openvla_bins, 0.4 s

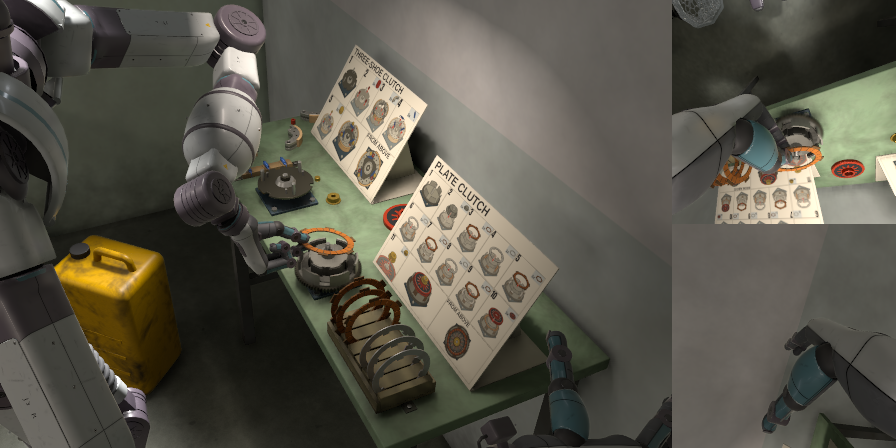R 313 169 763, 44 -63 65, 88 44 -18, 119, tips 21 -14 152, 30 130 154, 6 130 155. L -71 40 1384, 84 -8 54, 10 -95 -30, 0, tips 23 -49 152, 25 -66 154, 9 -56 77. Camera 1827, 0 -80 -61

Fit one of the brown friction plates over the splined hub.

128 128 128 128 128 128 255 128 128 128 128 128 128 128 128 128 130 138 137 137 129 127 0 127 128 128 128 128 128 128 128 129
